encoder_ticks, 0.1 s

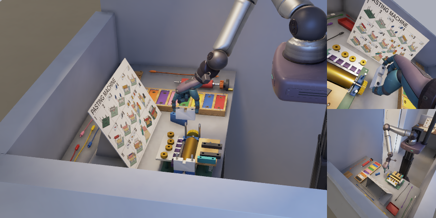R joints 61 79 38 115 7 -28 -62, 467 -78 155, 0 12 -99, 100 0 0, 48, tips 15 3 124, 15 88 126, 6 45 63, -10 42 56, -22 41 51. Torso joints 968. Base. Camera 208 1441 1156, 19 -82 -54, -98 -20 -3
2739,2943,2485,3359,2127,1728,1341,48,15,3,124,15,88,126,6,45,63,-10,42,56,-22,41,51,968,0,0,2048

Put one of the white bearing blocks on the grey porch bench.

2746,3056,2465,3240,2065,1759,1324,33,17,29,123,17,62,124,6,44,63,-11,44,55,-21,41,51,968,0,0,2048
